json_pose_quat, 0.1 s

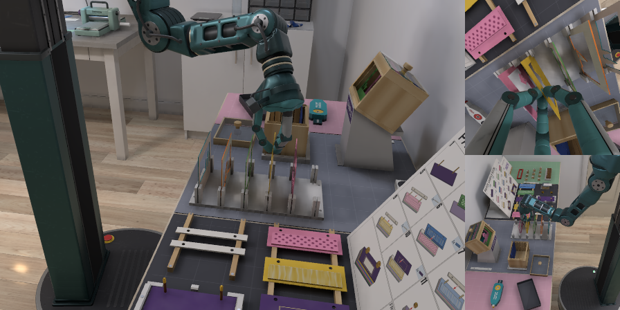R 459 -275 127, 0 0 -100, -33 94 0, 0, tips 0 -8 152, 8 5 153, -7 4 153. Base. Camera 331 -1049 535, 4 87 -49, 100 -3 3
{"arm": {"position": [0.459, -0.275, 0.127], "rotation": [0.001, -0.169, 0.986, -0.002], "gripper": 0.000, "thumb": [0.000, -0.008, 0.152], "index": [0.008, 0.005, 0.153], "middle": [-0.007, 0.004, 0.153]}, "base": [0.000, 0.000, 0.000]}

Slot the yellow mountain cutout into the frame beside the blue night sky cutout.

{"arm": {"position": [0.459, -0.275, 0.161], "gripper": 0.012, "thumb": [0.000, 0.009, 0.142], "index": [-0.016, -0.009, 0.136], "middle": [0.015, -0.008, 0.137]}, "base": [0.000, 0.000, -0.001]}
